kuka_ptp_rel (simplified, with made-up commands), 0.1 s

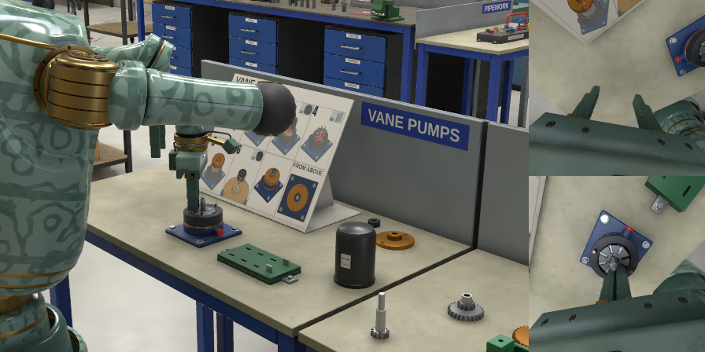R joints 95 10 -101 105 -132 97 -77, 413 18 64, 0 0 -100, -57 -82 0, 2. L joints 74 53 -63 128 121 -127 -99, 428 221 131, 0 0 -100, -55 -84 0, 60. Torso joints 194. Base. Camera -284 -1441 659, 48 82 -31, 86 -51 0

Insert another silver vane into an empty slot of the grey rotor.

R: PTP_REL {A1 0.07, A2 -0.05, A3 -0.14, A4 0.12, A5 -0.20, A6 0.07, A7 0.18}
R: GRIP(0.4)
